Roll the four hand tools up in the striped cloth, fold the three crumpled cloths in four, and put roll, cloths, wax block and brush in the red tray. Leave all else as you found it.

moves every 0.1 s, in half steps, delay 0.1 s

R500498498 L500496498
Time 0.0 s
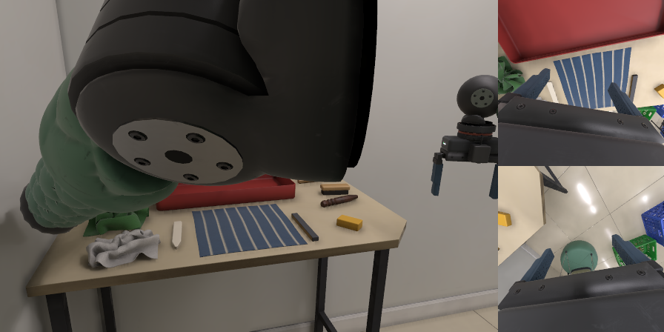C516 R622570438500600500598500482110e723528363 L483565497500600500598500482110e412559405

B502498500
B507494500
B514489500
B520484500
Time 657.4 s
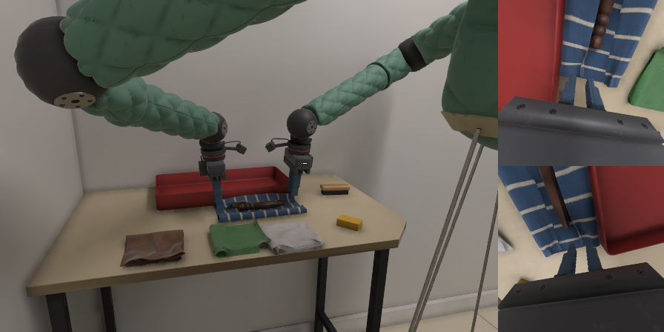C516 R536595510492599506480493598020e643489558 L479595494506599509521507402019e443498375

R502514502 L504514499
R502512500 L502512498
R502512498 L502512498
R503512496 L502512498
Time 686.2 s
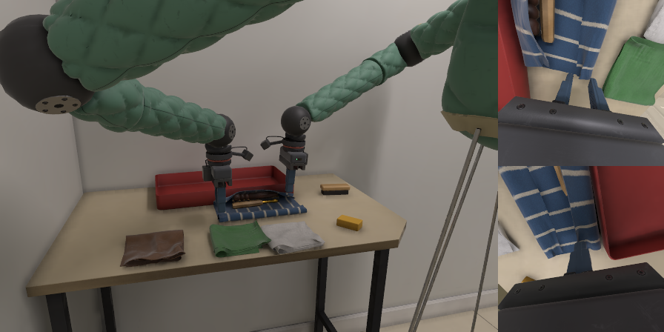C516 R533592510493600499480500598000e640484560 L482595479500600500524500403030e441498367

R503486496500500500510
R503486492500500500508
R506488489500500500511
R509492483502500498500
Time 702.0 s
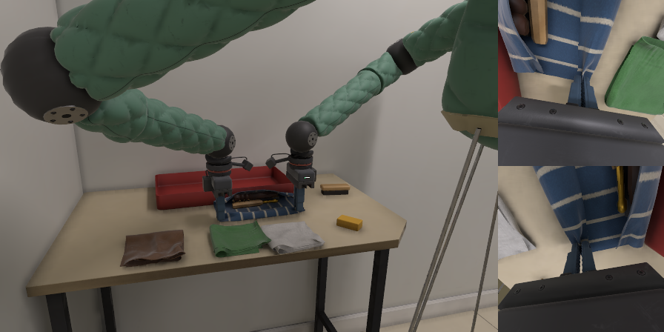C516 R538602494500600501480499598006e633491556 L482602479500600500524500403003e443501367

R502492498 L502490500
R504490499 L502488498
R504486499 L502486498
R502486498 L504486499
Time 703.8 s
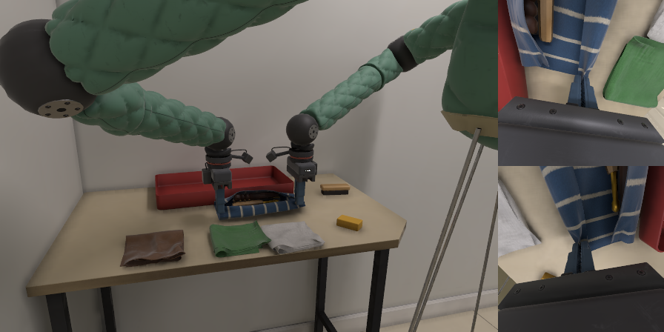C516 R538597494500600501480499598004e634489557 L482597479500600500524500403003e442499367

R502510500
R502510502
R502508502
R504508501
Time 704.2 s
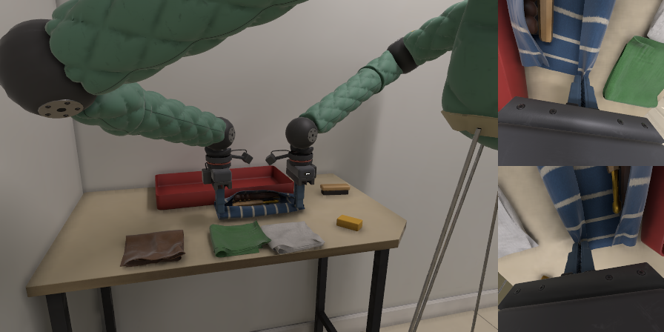C516 R538600494500600501480499598004e634490556 L482597479500600500524500403003e442499367

R504506501
R502504500
R502504500
R502506500500500500510e490500498
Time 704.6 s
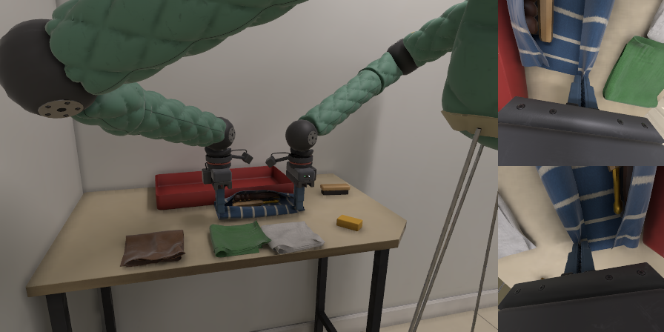C516 R538601494500600501480499598004e634491556 L482597479500600500524500403003e442499367

R502504500500500500505
R504502501500500500510
R504500499
hold
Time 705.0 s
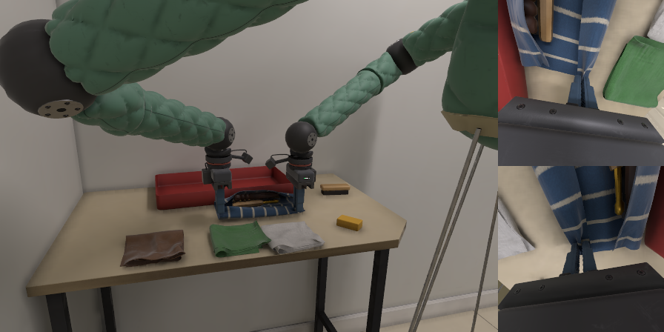C516 R538602494500600500480500598010e633491556 L482597479500600500524500403003e442499367

L504496499
R504498499500500500504
hold
R502498500500500500504
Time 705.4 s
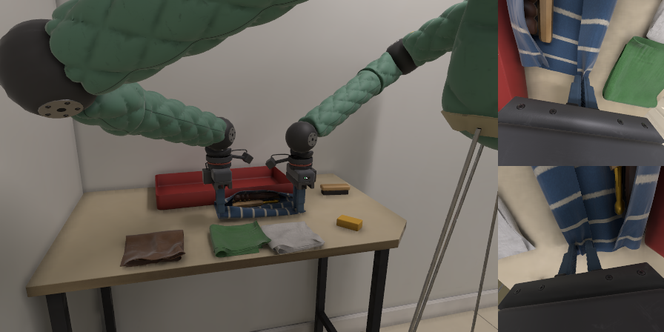C516 R538602494500600500480500598018e633491556 L482596479500600500524500403003e442499367

R502498500
R502498500500500500504
hold
R502498498500500500504
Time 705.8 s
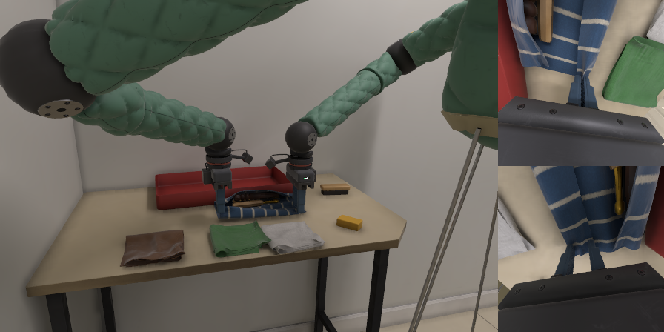C516 R538602494500600500480500598026e633491556 L482597479500600500524500403003e442499367

hold
hold
R502492500
R502484500
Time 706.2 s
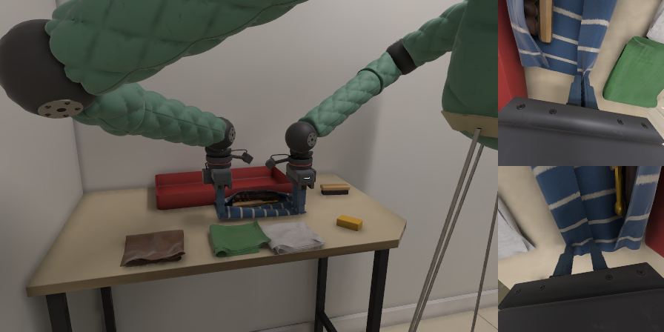C516 R538602494500600500480500598030e633491556 L482597479500600500524500403003e442499367

R502482500
R504482499
R502482498 L502494498
R502482498500498502503 L503492496
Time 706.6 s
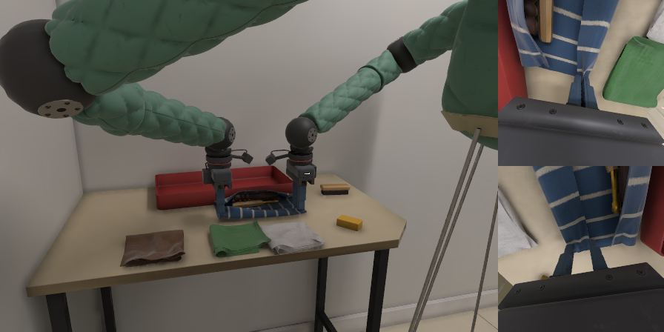C516 R538598494500600500480500598030e634489557 L482596479500600500524500403003e442499367

R500482498 L505488497
R500482498500500500504 L505486497
R499480496 L505486495
R499480496 L505486495
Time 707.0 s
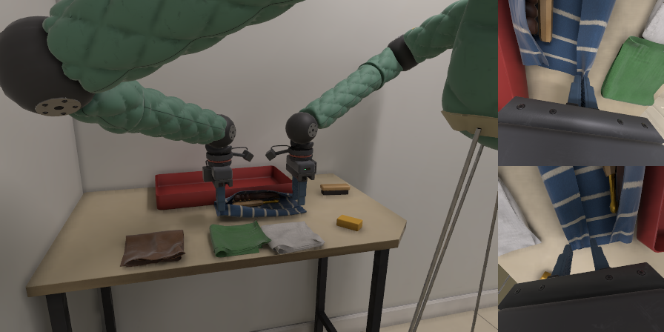C516 R538595494500600500479500598034e634488557 L482594478500600500524500403003e441498366

R501480496 L505486495
R501480496500500500504 L505486495
R501480496 L505486495
R501482496 L507486495
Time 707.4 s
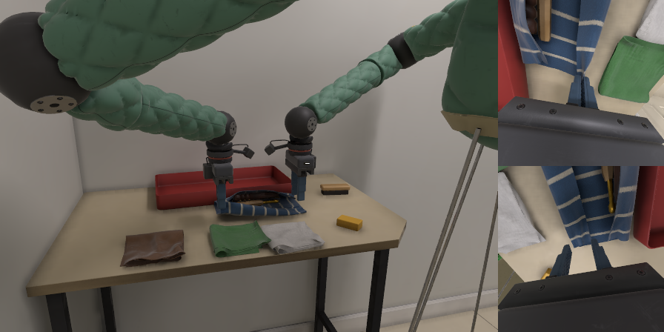C516 R537591493500600500479500598038e634486558 L483592477500600500524500403003e441497364

R498482498e490490500 L507488495
R498482498 L507488495
R500488498 L505490495
R502494498500500500503 L505492497
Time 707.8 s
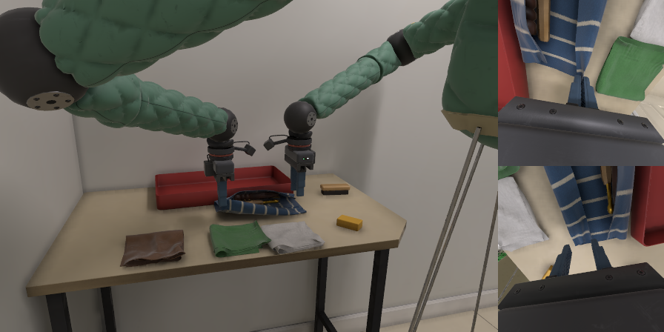C516 R537588493500600500479500598038e633484558 L484590476500600500524500403003e440496364

hold
hold
hold
hold
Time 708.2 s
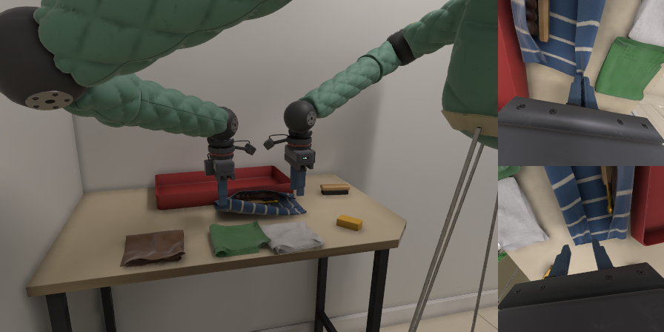C516 R537588493500600500479500598041e633484558 L484590476500600500524500403003e440496364

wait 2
R500506502494500499500
R495514503488500498497
R491518504488500498500
R491518503486500499500
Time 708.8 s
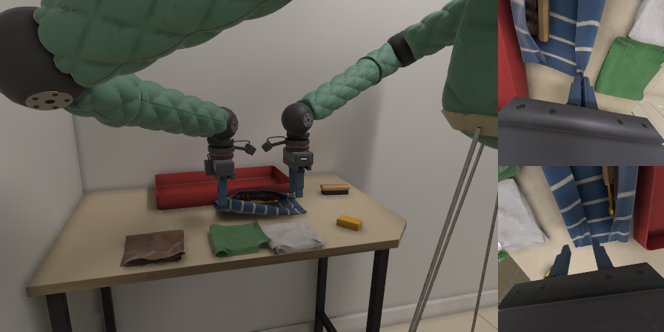C516 R535591493502600494479507598038e633486558 L484590476500600500524500403003e440496364

R493516503486500499500
R493516503488500498497
R493516503488500498500 L502496498
R493516503488500498500
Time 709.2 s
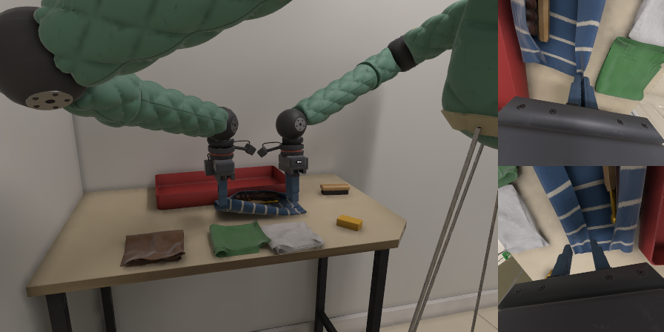C516 R533595494503599484479517596035e634489557 L484590476500600500524500403003e440496363

R496514501492500499500
R500514500e489512494
R504514499e489508496
R504512499
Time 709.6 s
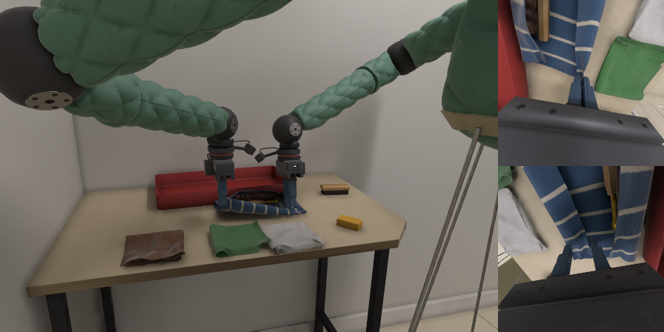C516 R532599494504598480480520596035e633491556 L484590476500600500524500403003e440496363

R502508500
R502506500
R502504498
R502502498500500500496
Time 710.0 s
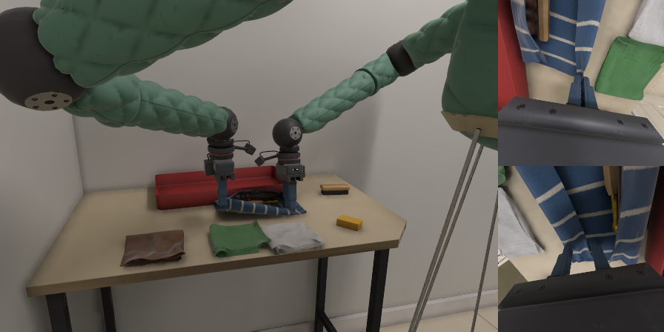C516 R532601494504598480480520596035e633493555 L484590476500600500524500403003e440496363

R504500499
R504500499500500500495
R503500496
R503498496500500500496
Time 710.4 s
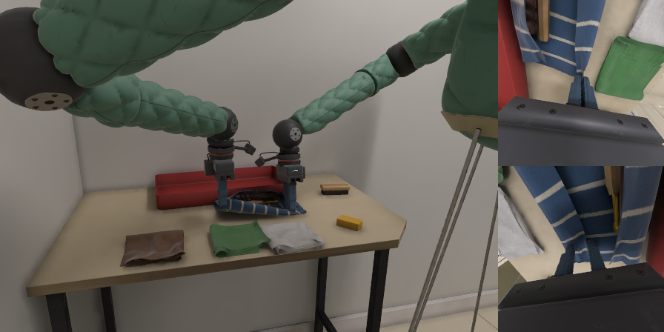C516 R532601494504598480480520596026e633493555 L484590476500600500524500403003e440496363

hold
hold
R502498498
R502498498500500500496
hold
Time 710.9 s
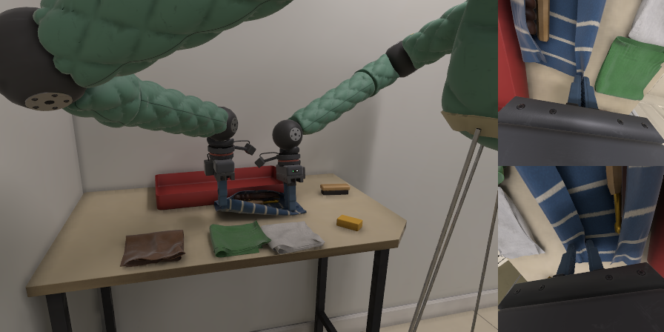C516 R532601494505598480480520596018e632493555 L484590476500600500524500403003e440496363

hold
R504496499
hold
R502498498
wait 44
R502498498500500500495
hold
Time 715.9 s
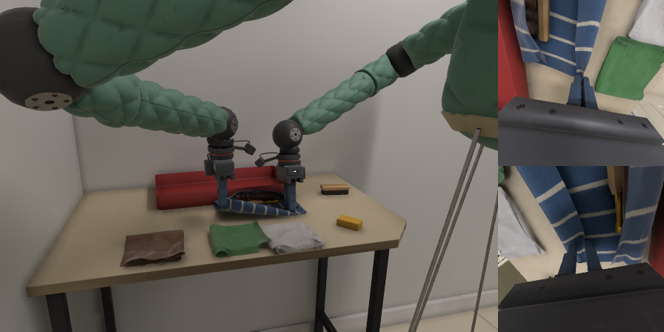C516 R532601493505598480480520596018e632493555 L484590476500600500524500403003e440496363

R504496499
hold
R502498500500500502494
R502498498500500502494
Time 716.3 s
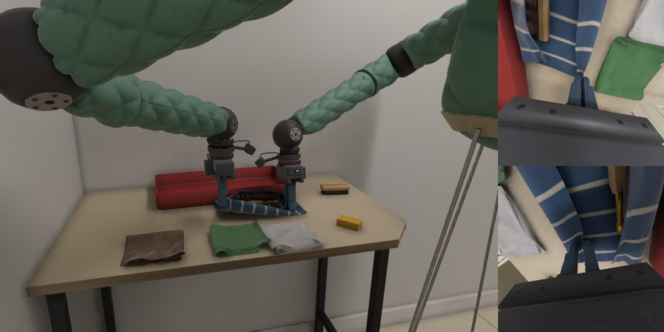C516 R533601493505598480480521596005e633493555 L484590476500600500524500403003e440496363

R503496496500500500495
R502494498
hold
R504496499
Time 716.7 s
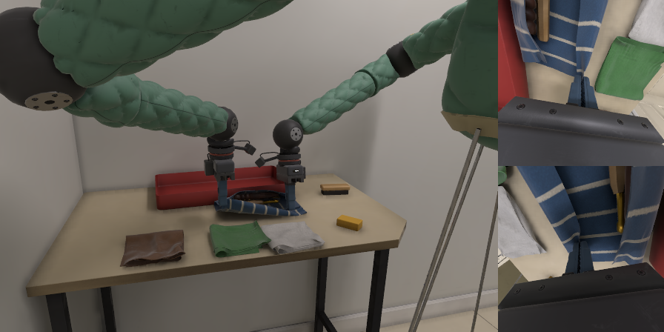C516 R533601493504598480480521596002e633493555 L484590476500600500524500403003e440496363

R505496497
R503492496502500500500
R503488496504500501500
R503484496504500501500
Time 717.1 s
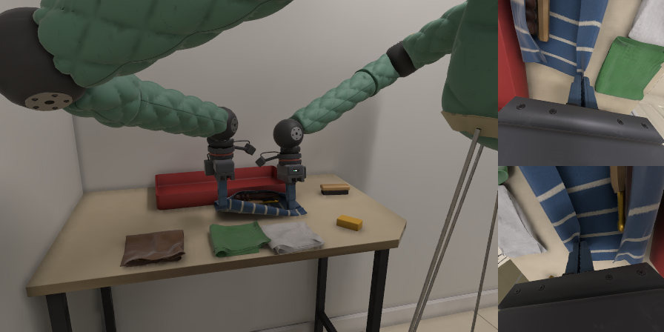C516 R533600493504598481480520596002e632492556 L484590476500600500524500403003e440496363

R503484496504500501500
R503484496506500501500
R505486497506500501500
R505486497504500501500
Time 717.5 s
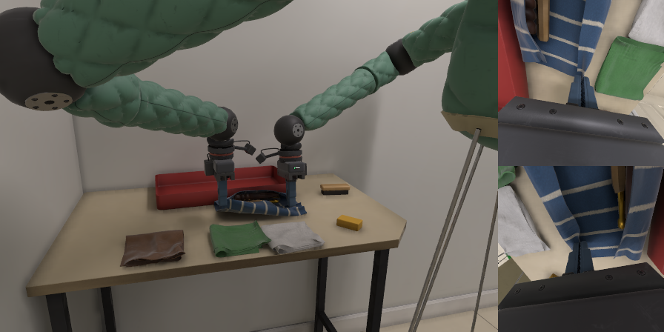C516 R533597492504599485480516597002e632491556 L484590476500600500524500403003e440496363

R503486496504500501500
R503490496
hold
hold
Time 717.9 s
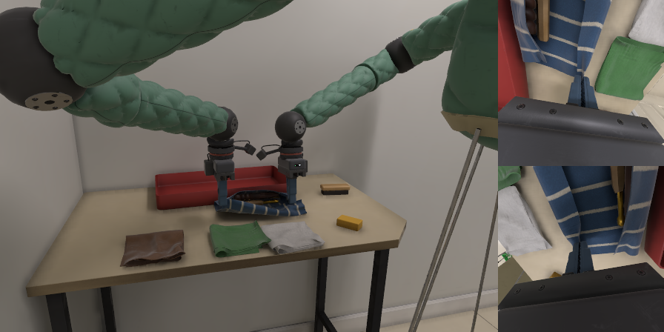C516 R533595491503599487479514597002e632490556 L484590476500600500524500403003e440496363

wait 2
R502492498502500502500 L502494500
R505484497504500503500 L502492502
R507474495504500501500e491484503 L502488502500502500500e499494516
R507468493506500501500 L501486504
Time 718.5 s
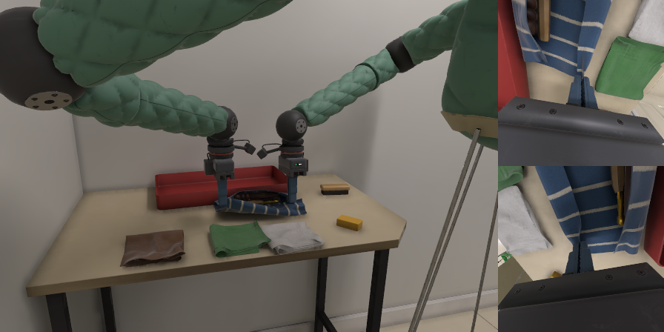C516 R533593491502599488479512597002e632488557 L484589476500600500524500403003e440495364

R505464493506500501500 L499484506
R507466493506500501500 L501484506
R507468495506500501500 L501484506500502500500
R506472501 L501484508
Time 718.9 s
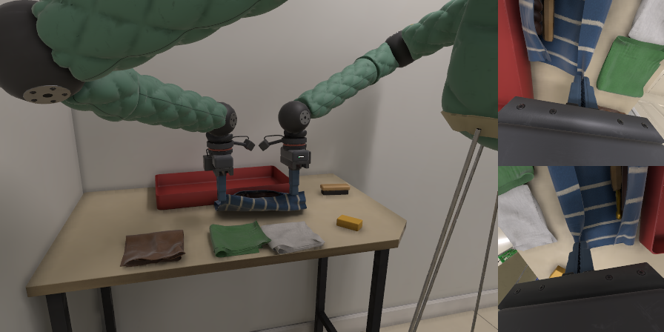C516 R534586490501600493479508598002e632484558 L483586478500600500523500403003e440494365

R503474507502500500500 L500484510
R500478510502500500500 L500484512500502502500
R500478510504500501500 L499484514
R503478509 L499484514
